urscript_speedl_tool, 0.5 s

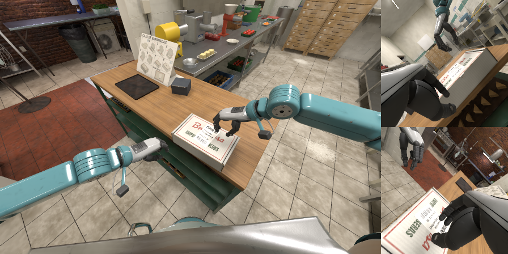R 129 392 314, -7 100 4, -83 -8 56, 28, tips 15 25 125, 21 69 126, 4 68 125. L -106 441 242, 30 91 28, -67 41 -61, 8, tips 15 -30 124, 16 -63 126, 6 -44 75. Base. Camera 558, 0 76 65, 100 0 0

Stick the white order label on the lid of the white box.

speedl(in_tool([-0.113, 0.088, 0.024, 0.08, -0.02, 0.19]), a=5) # right
rq_move(180) # right
set_thumb([0.000, 0.000, 0.000]) # right
set_index([0.000, 0.000, 0.000]) # right
set_middle([0.000, 0.000, 0.000]) # right
speedl(in_tool([0.094, -0.070, 0.164, 0.64, -0.05, -0.08]), a=5) # left
rq_move(232) # left
set_thumb([0.000, 0.000, 0.000]) # left
set_index([0.000, 0.000, 0.000]) # left
set_middle([0.000, 0.000, 0.000]) # left
set_base([0.000, 0.000, 0.000])
